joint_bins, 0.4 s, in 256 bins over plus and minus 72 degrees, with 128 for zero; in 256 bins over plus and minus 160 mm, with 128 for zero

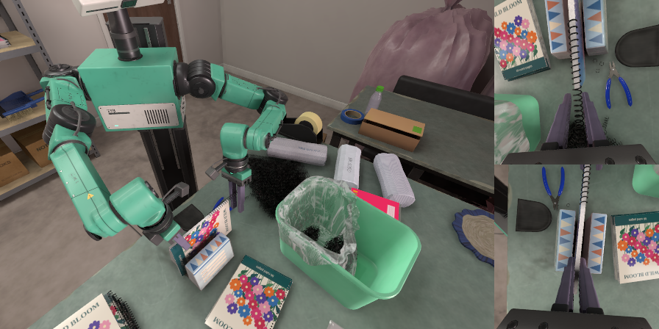R joints 93 -17 -127 22 -39 79 -101, 492 136 125, -13 21 -97, 74 67 5, 6. L joints -13 68 15 123 -114 90 -23, 373 284 106, 24 0 -97, -72 -67 -17, 18. Torso joints 713. Camera 832 251 708, -73 10 -68, 12 99 1

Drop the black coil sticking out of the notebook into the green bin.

128 128 128 127 128 128 128 12 129 131 142 133 138 140 130 57 128
